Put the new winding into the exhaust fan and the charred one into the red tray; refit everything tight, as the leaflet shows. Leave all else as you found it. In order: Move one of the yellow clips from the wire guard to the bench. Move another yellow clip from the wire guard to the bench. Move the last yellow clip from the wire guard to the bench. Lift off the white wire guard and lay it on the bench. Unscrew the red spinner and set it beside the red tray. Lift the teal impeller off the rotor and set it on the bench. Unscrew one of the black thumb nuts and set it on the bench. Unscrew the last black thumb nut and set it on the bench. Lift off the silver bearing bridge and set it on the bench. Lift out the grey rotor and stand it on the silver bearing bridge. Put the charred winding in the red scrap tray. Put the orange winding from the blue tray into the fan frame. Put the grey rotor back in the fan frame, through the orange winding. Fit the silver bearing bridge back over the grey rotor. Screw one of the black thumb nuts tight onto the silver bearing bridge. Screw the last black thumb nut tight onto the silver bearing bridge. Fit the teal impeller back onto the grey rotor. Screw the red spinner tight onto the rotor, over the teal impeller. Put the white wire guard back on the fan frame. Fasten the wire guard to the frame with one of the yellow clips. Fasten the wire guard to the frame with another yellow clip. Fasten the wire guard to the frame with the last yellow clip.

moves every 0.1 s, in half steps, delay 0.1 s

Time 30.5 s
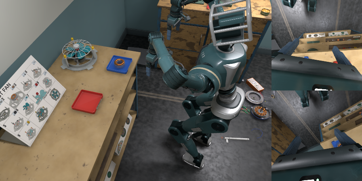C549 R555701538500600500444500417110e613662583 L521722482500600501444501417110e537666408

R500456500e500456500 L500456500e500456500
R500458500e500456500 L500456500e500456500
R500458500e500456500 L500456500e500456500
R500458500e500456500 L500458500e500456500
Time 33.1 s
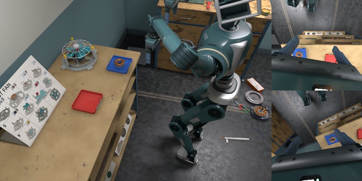C549 R546672533500600500453500412110e599631585 L518693474500600501453501412110e542635403

B520496560
L500500500 B521496565
B523496570
B525496575
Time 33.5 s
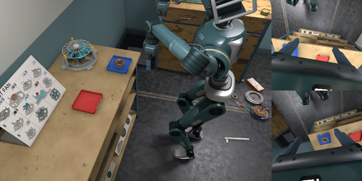C549 R533672525500600500468500405110e577631584 L516693462499600501468501405110e551635395

B526495579
B527495581
B528495584
B529496586
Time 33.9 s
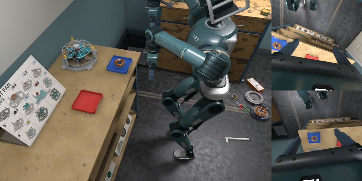C549 R518672511500600500490500400110e548631578 L516694445499600501490501400110e565635388

B529495587
B529495588
B529495588
B529496587
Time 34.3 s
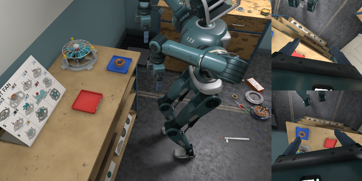C549 R506672491500600500515500401110e518631564 L520694427499600501516501401110e582635384

B528495585
B527495582
B526495579
B525496576
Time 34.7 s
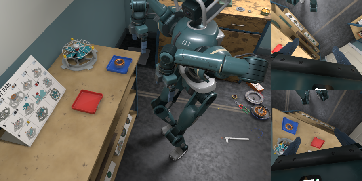C549 R500672469500600500539500408110e493631543 L529694411499600500539501408110e599635385

B524496572
B523496567
B521496562
B519496557
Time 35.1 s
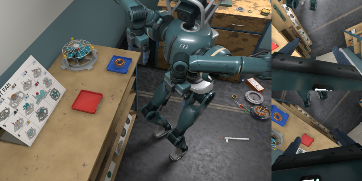C549 R498672450500600500558500418110e476631521 L539694399499600500558501418110e613635388

B516497550
B514497544
B512497537
B510498530
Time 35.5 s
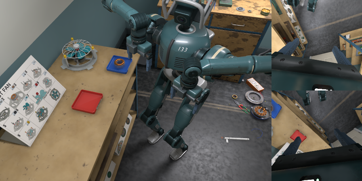C549 R500672436500600500569500428110e467631503 L548694392499600500569501428110e623635392

B507499522
B504499514
B502499506
hold
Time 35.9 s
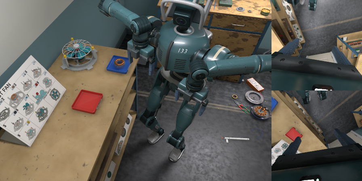C549 R501672430500600500574500433110e464631494 L552694389499600500574501433110e627635395

hold
hold
hold
hold
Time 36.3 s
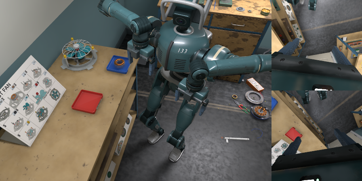C549 R501672430500600500574500433110e464631494 L552693389499600500574501433110e627635395

R476514537500510500500
R454528575500520500500
R441534598500526500500e446516601
R442532596500526500500e454520603
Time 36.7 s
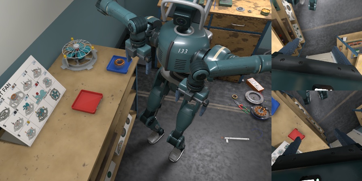C549 R497675437499600500570500428110e459632501 L552694389499600500574501433110e627635395

R444532592500526500500e460528601
R444534592501526498500e462538601
R443534594503526499500e469544602
R443534594502526501500e476552602
